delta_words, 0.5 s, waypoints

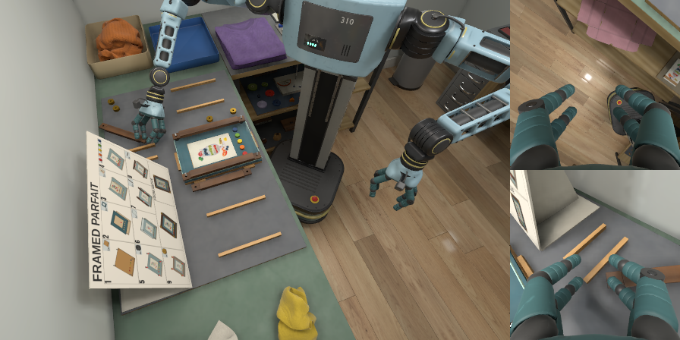R -400 805 661, -27 66 -70, -90 8 43, 37, tips 19 -27 131, 19 27 131, -19 27 131, -19 -26 131. L 378 731 380, -14 97 -20, -82 0 57, 55, tips 19 35 131, 19 -35 131, -19 -35 131, -19 35 131. Base. Camera 1636, 0 84 54, 100 1 0

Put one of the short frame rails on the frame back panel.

R up 24 near 2 tipaway 0 close 1i500500500m500499500r500500500 L right 0 open 1t500500500i500500500m500500500r500500500 B500500500
